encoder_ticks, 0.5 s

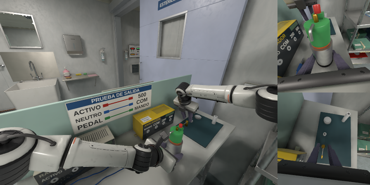R joints 107 44 -122 65 -98 76 90, 606 -499 955, 16 -43 -89, -94 -35 1, 32. L joints 92 -9 -115 84 -147 23 -105, 453 -291 915, 33 -76 -56, -92 -40 0, 67. Torso joints 361. Base. Camera 159 -27 1368, 89 -27 -38, -29 -96 0
3265,2552,657,2784,935,2918,3076,32,3094,1949,734,3006,375,2313,850,67,361,0,0,2048

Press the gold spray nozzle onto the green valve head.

3216,2548,654,2779,919,2876,3100,32,3095,1949,735,3006,375,2313,851,59,362,0,0,2048
